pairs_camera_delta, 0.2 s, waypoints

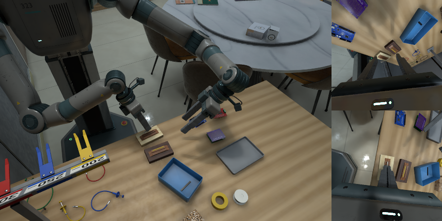R -81 73 943, 39 68 62, 49 41 -77, 2. L 78 52 864, -60 60 53, -12 58 -80, 70. Camera 801, 0 -68 -73

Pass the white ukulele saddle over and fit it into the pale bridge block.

R: position x=-1 y=+5 z=+3 rotation rx=+0.0 ry=-1.1 rz=+1.7 grip=-2 | L: position x=+0 y=+0 z=+0 rotation rx=-0.1 ry=+0.1 rz=+0.0
